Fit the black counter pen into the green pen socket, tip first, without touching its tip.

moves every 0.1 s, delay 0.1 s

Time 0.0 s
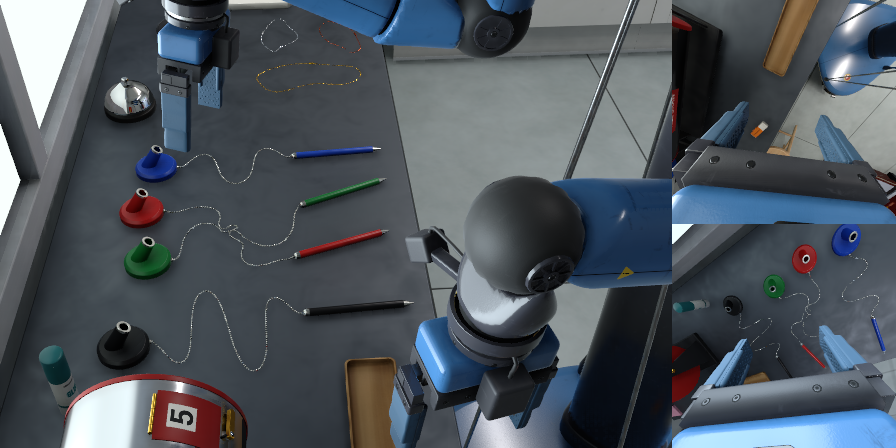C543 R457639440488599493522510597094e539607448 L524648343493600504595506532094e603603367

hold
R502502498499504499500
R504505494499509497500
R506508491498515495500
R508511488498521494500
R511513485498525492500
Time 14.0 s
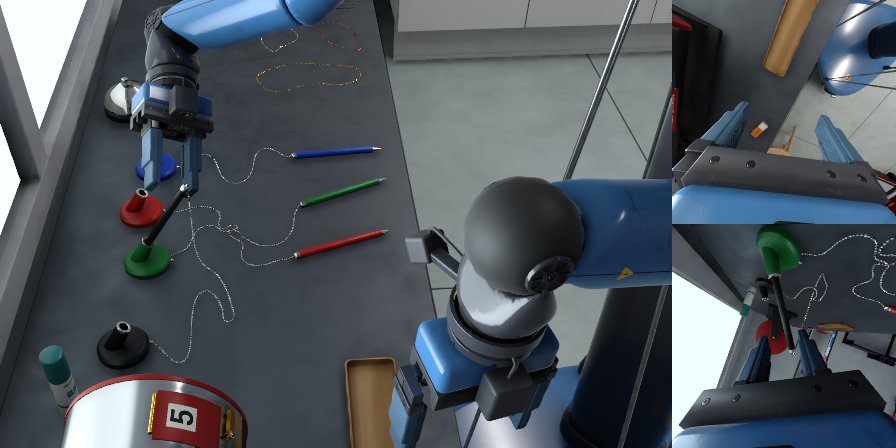C543 R446661441507543410582549530040e505594467 L524648343493600504595506532094e603603367

R498476532
R498477530
R499483522
R499492510
hold
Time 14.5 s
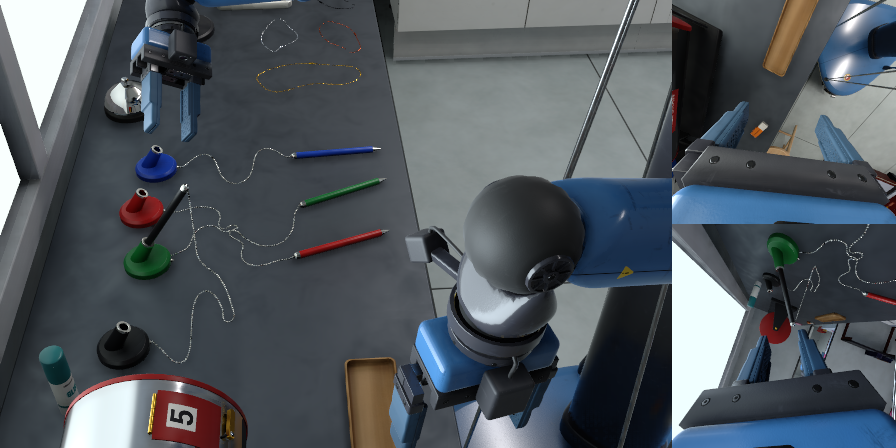C543 R446651454507543410582549529040e505592472 L524648343493600504595506532094e603603367

hold
hold
hold
hold
hold
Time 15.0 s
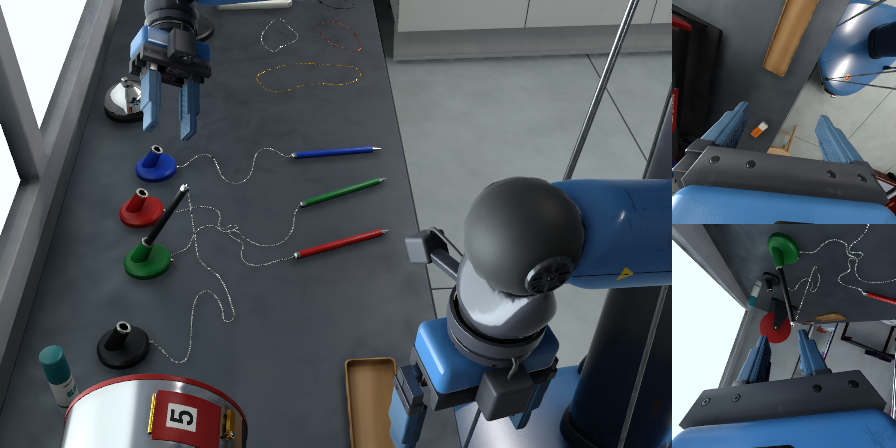C543 R445651454507543410582549530040e505592472 L524648343493600504595506532094e603603367

hold
hold
hold
hold
hold
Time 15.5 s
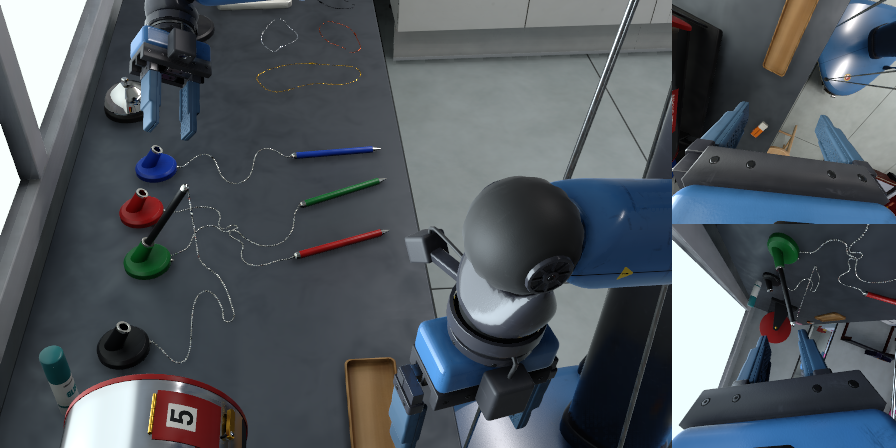C543 R445651454507543410582549530040e505592472 L524648343493600504595506532094e603603367

done
